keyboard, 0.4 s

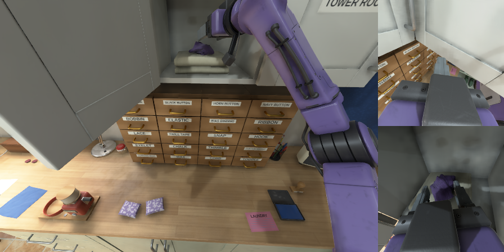R 71 10 523, -33 24 91, 94 0 34, 62. L -202 115 273, 90 21 38, 39 0 -92, 0. Base. Head -2 37. Camera 1506, 0 60 80, 100 0 0

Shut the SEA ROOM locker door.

R> d31 f5 s88 k3 q1 l1
